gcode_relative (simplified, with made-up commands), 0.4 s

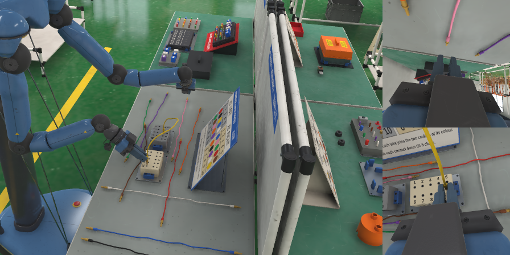R 522 -149 95, 77 0 -64, 0 -100 0, 8. L 627 464 79, 1 64 -77, -100 2 0, 16. Base. Camera 800 -1505 1189, -6 83 -56, 99 11 6

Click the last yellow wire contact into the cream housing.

T1 G91 G1 X0.3 Y0.2 Z-0.5 A0.2 B0.0 C-0.1 S0.0
T2 G91 G1 X0.2 Y-0.4 Z-0.1
